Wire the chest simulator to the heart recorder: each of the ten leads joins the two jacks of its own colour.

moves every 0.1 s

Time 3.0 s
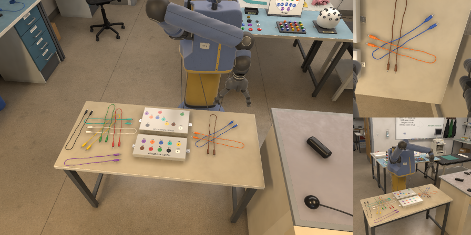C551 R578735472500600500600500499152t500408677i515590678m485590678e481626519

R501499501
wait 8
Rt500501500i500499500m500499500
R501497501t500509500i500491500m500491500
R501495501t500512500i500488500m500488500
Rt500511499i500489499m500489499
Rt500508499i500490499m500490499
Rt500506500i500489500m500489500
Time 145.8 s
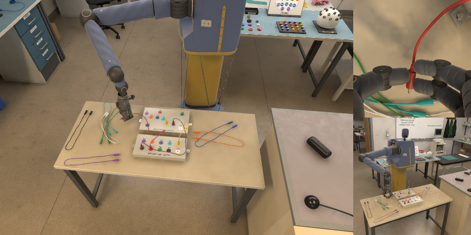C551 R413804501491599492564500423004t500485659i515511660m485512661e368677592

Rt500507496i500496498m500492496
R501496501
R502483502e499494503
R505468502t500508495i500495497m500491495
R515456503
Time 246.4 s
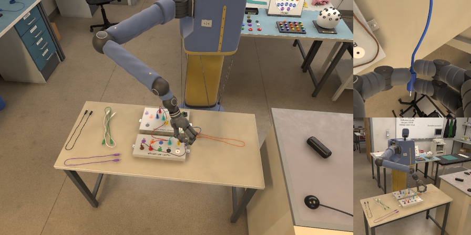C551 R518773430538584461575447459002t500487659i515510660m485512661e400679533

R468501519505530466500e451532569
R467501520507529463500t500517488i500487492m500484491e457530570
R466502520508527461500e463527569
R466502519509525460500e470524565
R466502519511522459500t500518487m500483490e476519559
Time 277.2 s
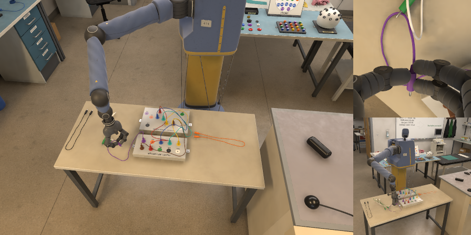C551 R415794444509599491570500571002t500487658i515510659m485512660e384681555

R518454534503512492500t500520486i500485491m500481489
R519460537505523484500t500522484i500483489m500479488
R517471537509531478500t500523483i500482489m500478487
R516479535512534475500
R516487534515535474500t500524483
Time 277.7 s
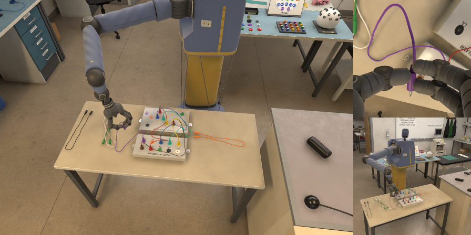C551 R424775462532594493589472536002t500487659i515510660m485512660e375678574

R516491534517534474500e487506534
R516496534520532474500e490505532
R516499533523531475500
R516501534526529475500
R516501534527527475500
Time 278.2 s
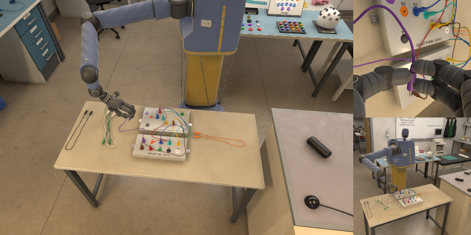C551 R433773479567575496570436468002t500487659i515510660m485512661e369681591

R516502534529525475500
R516502534531523475500
R516501534533520476500
R516502534534518476500
R515503531532514478500
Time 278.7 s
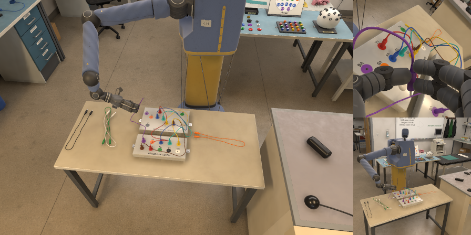C551 R442773497590543498521453414002t500487659i515510660m485512661e366684605

R514504529530510480500
R514512528528508482500
R514525528525506485500
R511535524519504489500e503518496
R506536513509502494500t500523483e504518488
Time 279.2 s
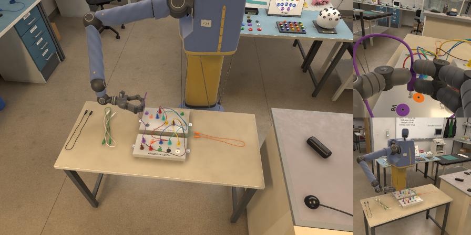C551 R448781510598517500501493400002t500487659i515510660m485512661e366689608

R503527504t500520486i500485490m500480489
R502513501t500518488i500487492m500482491
R501502501
hold
hold
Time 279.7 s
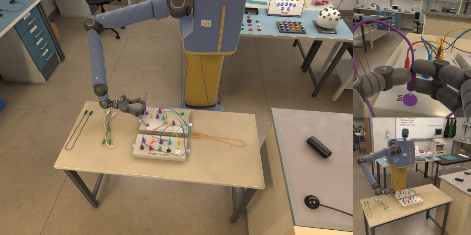C551 R449790511599514499500497400002t500487659i515510660m485512661e367693606

R501499500500500500500
hold
hold
hold
hold
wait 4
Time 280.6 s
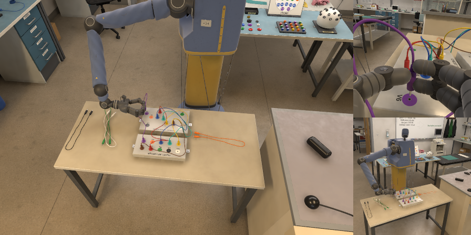C551 R449790511599514499500497400002t500487659i515510660m485512661e367693605

R504505501501500500500
R506510501
R506510501501500500500
R504505500
R505503501
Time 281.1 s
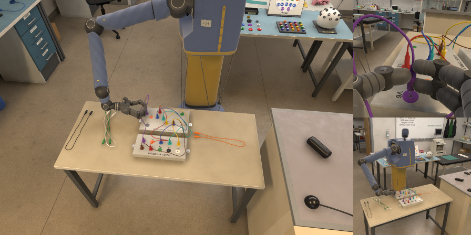C551 R451794511599514500500499400002t500487659i515510660m485512661e368696603

R505503501
R503503501
R500503501
Rt500520486i500484490m500480489
R501500501t500522484i500483489m500479487
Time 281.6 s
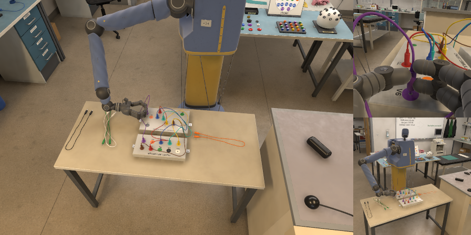C551 R451796511599514499500498400002t500487659i515510660m485512661e368697603

Rt500524481i500481487m500477485
hold
hold
R499500501
R497501501
R496502501
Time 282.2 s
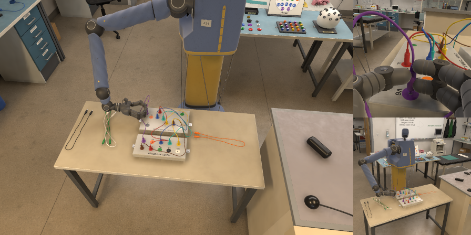C551 R451796511599514500500498400002t500487659i515510660m485512661e369697602

R495504501
R495505501
R496505501
R498506502
R498507502
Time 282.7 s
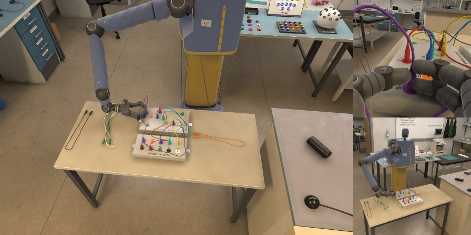C551 R450798511599513500500498400002t500487660i515510660m485512662e369699601

hold
hold
R499501501t500525481m500476485
R500499501t500521484i500484490m500480487
R501498501t500509492i500495495m500492493
